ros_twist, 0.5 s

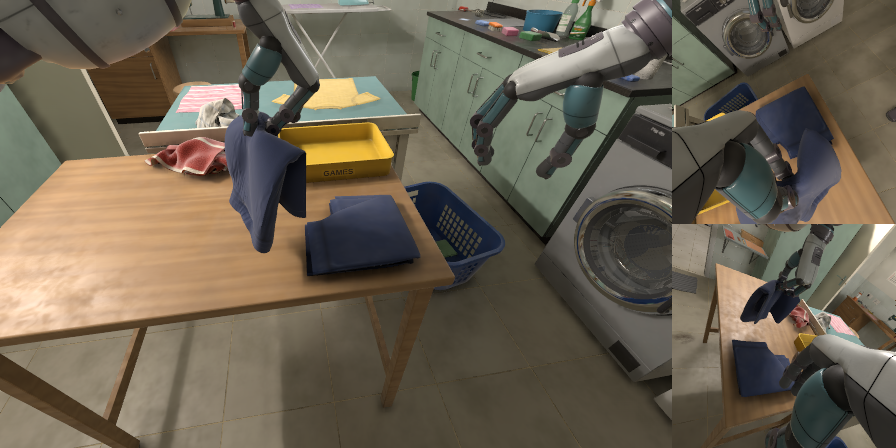R 600 -340 242, 0 1 -100, 64 77 0, 59, tips 21 18 153, 30 98 154, 6 98 155. L 726 17 257, -5 48 -88, -12 87 48, 1, tips 23 -38 153, 30 -60 154, 4 -59 154. Base. Head -10 42. Camera 258 -14 466, 73 -13 -67, -17 -99 0

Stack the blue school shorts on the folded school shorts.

right_twist: {linear: {x: 0.000, y: 0.000, z: 0.000}, angular: {x: 0.00, y: 0.00, z: 0.00}}
right_gripper: {position: 0.059}
right_thumb: {thumb_x: 0.000, thumb_y: 0.000, thumb_z: 0.000}
right_index: {index_x: 0.000, index_y: 0.000, index_z: 0.000}
right_middle: {middle_x: 0.000, middle_y: 0.000, middle_z: 0.000}
left_twist: {linear: {x: -0.004, y: -0.035, z: -0.004}, angular: {x: 0.04, y: 0.01, z: -0.23}}
left_gripper: {position: 0.000}
left_thumb: {thumb_x: 0.000, thumb_y: 0.000, thumb_z: 0.000}
left_index: {index_x: 0.000, index_y: 0.000, index_z: 0.000}
left_middle: {middle_x: 0.000, middle_y: 0.000, middle_z: 0.000}
cmd_vel: {linear: {x: 0.000, y: 0.000}, angular: {z: 0.000}}
head: {pan: 0.00, tilt: 0.00}
